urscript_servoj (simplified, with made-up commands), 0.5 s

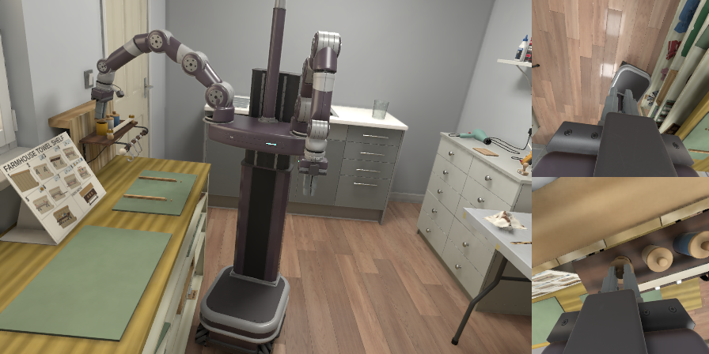R joints 85 44 8 73 0 43 0, 109 -733 299, 2 -21 -98, -100 -9 0, 14. L joints 15 17 27 123 -1 13 1, 328 259 222, 0 1 -100, 26 -97 -1, 13. Torso joints 816. Base. Camera 1558 368 739, -91 -20 -37, -25 96 10
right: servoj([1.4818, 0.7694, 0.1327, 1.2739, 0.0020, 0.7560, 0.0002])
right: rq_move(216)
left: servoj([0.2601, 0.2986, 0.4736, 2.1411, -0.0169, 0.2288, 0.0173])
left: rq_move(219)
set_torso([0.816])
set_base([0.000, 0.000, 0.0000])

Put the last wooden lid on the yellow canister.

right: servoj([1.4819, 0.7493, 0.1582, 1.3159, 0.0043, 0.7101, -0.0103])
right: rq_move(254)
left: servoj([0.2588, 0.2982, 0.4736, 2.1414, -0.0176, 0.2287, 0.0193])
